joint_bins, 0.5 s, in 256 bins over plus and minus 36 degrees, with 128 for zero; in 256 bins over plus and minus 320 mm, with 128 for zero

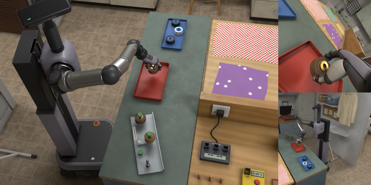R joints 110 14 68 97 -110 -74 99, 525 61 977, 0 0 -100, 98 -18 0, 52, tips 12 8 105, 20 72 105, 5 73 105, -8 36 47. Torso joints 778. Base. Camera 560 -1156 2381, -6 60 -80, 100 1 -7

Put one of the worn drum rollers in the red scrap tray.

126 121 130 121 130 127 126 118 128 128 128 128 128 128 128 128 128 128 128 128 127 128 128 128
